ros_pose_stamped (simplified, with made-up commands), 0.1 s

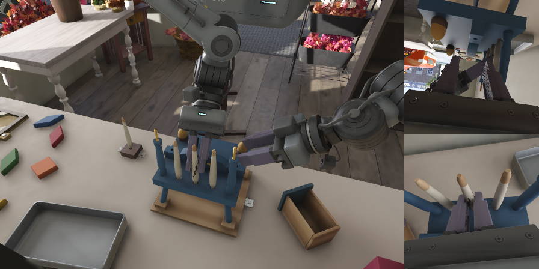R 502 7 169, 76 9 -64, 11 -99 0, 14. L 450 104 197, 0 -82 -57, 100 0 0, 40. Base. Camera 830 139 587, -69 -25 -68, -33 94 -1
right_pose: {position: {x: 0.5023, y: 0.0072, z: 0.1694}, orientation: {x: -0.905, y: -0.050, z: -0.422, w: 0.024}}
right_gripper: {position: 0.0137}
left_pose: {position: {x: 0.4505, y: 0.1035, z: 0.1974}, orientation: {x: 0.627, y: 0.626, z: -0.327, w: 0.329}}
left_gripper: {position: 0.0404}
base: {forward: 0.0000, left: 0.0000, turn_left: 0.000}

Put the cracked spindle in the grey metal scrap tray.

right_pose: {position: {x: 0.5023, y: 0.0072, z: 0.1704}, orientation: {x: -0.905, y: -0.051, z: -0.422, w: 0.024}}
right_gripper: {position: 0.0003}
left_pose: {position: {x: 0.4506, y: 0.1035, z: 0.1975}, orientation: {x: 0.627, y: 0.626, z: -0.327, w: 0.329}}
base: {forward: 0.0001, left: 0.0001, turn_left: 0.000}
